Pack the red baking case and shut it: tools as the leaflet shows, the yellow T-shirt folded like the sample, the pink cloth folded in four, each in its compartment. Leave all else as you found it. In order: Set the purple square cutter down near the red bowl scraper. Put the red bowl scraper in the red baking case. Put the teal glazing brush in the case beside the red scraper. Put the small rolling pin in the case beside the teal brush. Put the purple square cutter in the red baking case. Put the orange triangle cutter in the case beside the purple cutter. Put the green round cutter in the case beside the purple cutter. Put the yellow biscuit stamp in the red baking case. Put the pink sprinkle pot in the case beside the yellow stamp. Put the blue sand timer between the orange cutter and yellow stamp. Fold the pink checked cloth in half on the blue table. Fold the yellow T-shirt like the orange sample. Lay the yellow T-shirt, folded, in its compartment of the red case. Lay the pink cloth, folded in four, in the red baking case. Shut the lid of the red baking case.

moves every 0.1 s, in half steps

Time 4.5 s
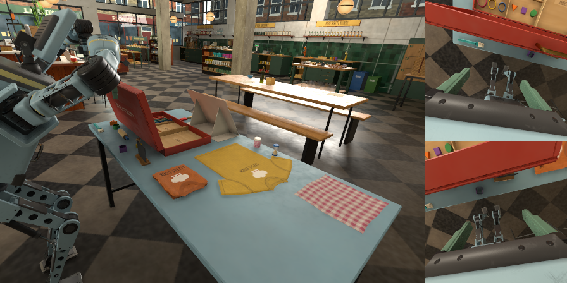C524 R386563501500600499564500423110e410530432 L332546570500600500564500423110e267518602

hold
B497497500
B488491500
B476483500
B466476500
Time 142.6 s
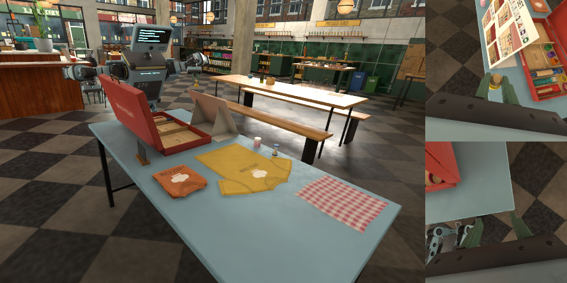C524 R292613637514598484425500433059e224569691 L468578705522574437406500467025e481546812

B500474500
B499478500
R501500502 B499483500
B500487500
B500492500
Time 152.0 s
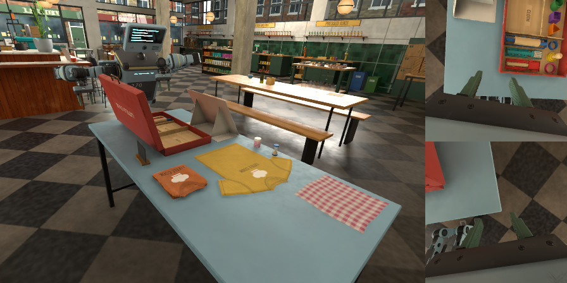C524 R282613630514598484425500433059e214568684 L410596696517594472416499446059e463538753

L530490534506488504500
L515496517504494500500
hold
hold
hold
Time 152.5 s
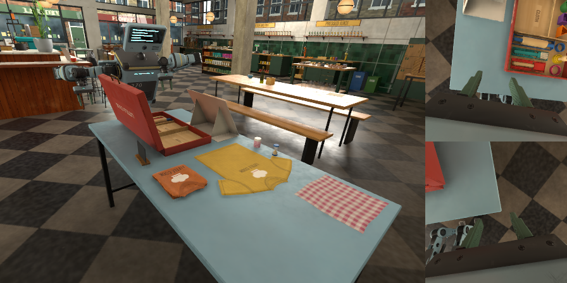C524 R282613630514598484425500433059e214568684 L412595699518595475418500443059e465538758

hold
B500502500
B499506500
B498511500
B496515500
B496519500
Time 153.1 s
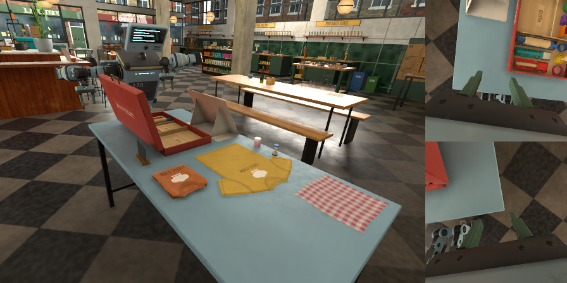C524 R285613633514598484425500433059e217568687 L415595702518595475418500443059e468538761

B495522500
B495526500
B494529500
B493532500
B493533500
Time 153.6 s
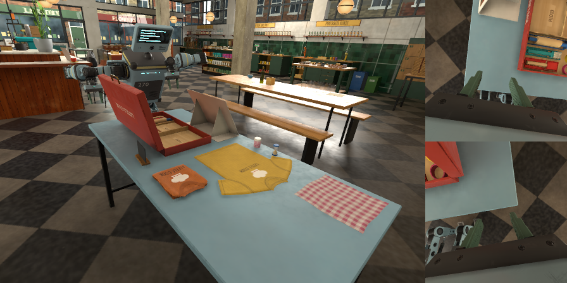C524 R295613645514598484425500433059e226568699 L425595714518595475418500443059e477538773

B493535500
B492536500
B492537500
B492538501
B492537501
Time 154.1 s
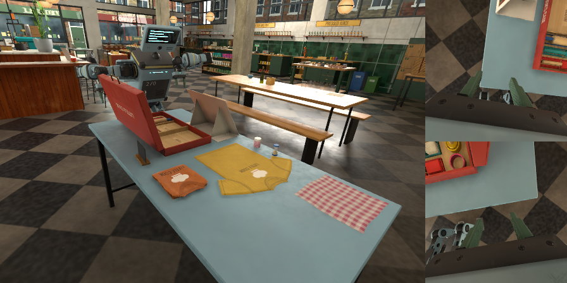C524 R308613661514598484425500433059e239568715 L438595730518595475418500443059e490538789

B492536500
B493535500
B493533500
B494531500
B494528500
